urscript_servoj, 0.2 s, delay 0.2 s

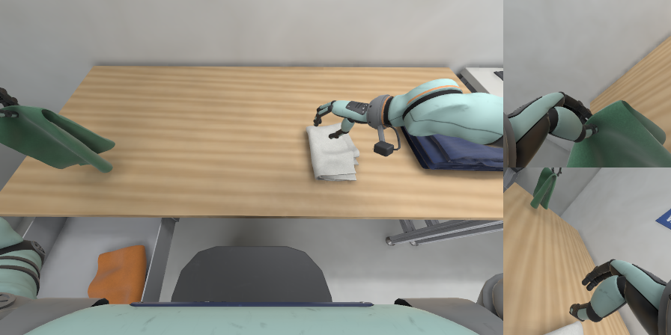R joints 63 89 -61 129 79 -34 32, 454 -189 990, 18 18 -97, 68 69 25, 35, tips 13 15 104, 18 63 105, 4 63 105. L joints 20 44 44 123 86 -125 50, 424 504 1076, 30 7 -95, -92 -24 -31, 6, tips 14 -35 104, 19 -53 105, 3 -54 105. Torso joints 243. Base. Head 0 53. Camera 130 0 1351, 50 0 -87, 0 -100 0
servoj([1.0982, 1.5462, -1.0733, 2.2583, 1.3727, -0.5896, 0.5619]) # right
rq_move(143) # right
set_thumb([0.013, 0.015, 0.104]) # right
set_index([0.018, 0.063, 0.105]) # right
set_middle([0.004, 0.063, 0.105]) # right
servoj([0.3539, 0.7607, 0.7756, 2.1438, 1.4950, -2.1879, 0.8765]) # left
rq_move(238) # left
set_thumb([0.014, -0.035, 0.104]) # left
set_index([0.019, -0.053, 0.105]) # left
set_middle([0.003, -0.054, 0.105]) # left
set_torso([0.243])
set_base([0.000, 0.000, 0.0000])
set_head([0.0004, 0.9196])

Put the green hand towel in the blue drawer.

servoj([1.0979, 1.5456, -1.0735, 2.2580, 1.3717, -0.5904, 0.5628]) # right
rq_move(144) # right
set_thumb([0.013, 0.015, 0.105]) # right
servoj([0.2509, 0.8028, 0.9847, 2.0615, 1.6768, -2.2107, 0.7307]) # left
rq_move(255) # left
set_thumb([0.015, -0.054, 0.095]) # left
set_index([0.017, -0.039, 0.100]) # left
set_middle([0.004, -0.047, 0.103]) # left
set_base([0.000, 0.000, -0.0001])
